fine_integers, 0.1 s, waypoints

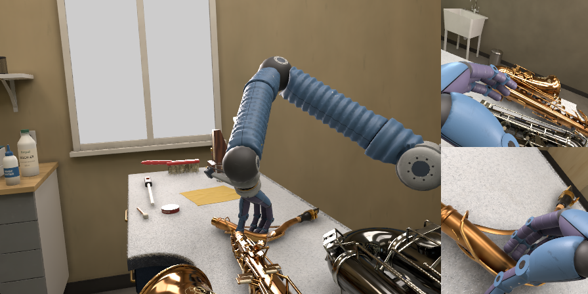R 403 -641 19, 6 -24 -97, -97 19 -11, 54, tips 15 7 144, 23 76 142, 6 75 141, -10 76 137. L 540 5 347, -10 -87 -49, -99 14 -4, 116, tips 15 27 139, 23 -111 142, 6 -111 142, -11 -111 137. Camera 1252 -172 415, -84 -52 -16, -52 85 -5
40297,-64137,1858,19001,-23472,3469,5367,1534,668,14368,2299,7569,14207,643,7501,14067,-1004,7596,13671,54026,460,34699,14350,-16872,8870,11620,1505,2676,13883,2306,-11089,14217,604,-11079,14211,-1056,-11149,13747

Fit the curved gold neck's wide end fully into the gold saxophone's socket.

40390,-64132,1469,18971,-23665,3571,4246,1518,1261,14377,2299,7069,14207,628,7292,14169,-1016,7281,13776,54029,423,34720,14343,-16874,8885,11620,1505,2676,13883,2307,-11089,14217,604,-11079,14211,-1056,-11148,13747
